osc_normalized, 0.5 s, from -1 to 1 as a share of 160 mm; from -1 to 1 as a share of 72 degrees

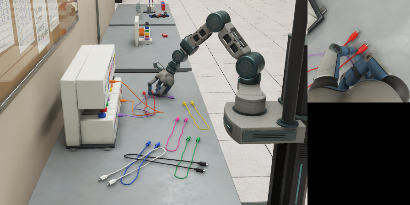R 479 -398 4, 51 -7 -86, -85 -16 -49, 6, tips 0 -29 157, -23 0 94, 0 -4 147, 14 0 122. Base. Camera 565 1698 789, -3 -93 -37, -100 4 -1

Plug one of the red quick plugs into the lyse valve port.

[0.001, -0.001, -0.002, 0.000, 0.000, 0.000, 1.00, 0.000, 0.086, -0.025, 0.000, 0.000, 0.000, 0.000, 0.007, 0.005, 0.000, 0.000, 0.000, 0.000, 0.000, 0.000]
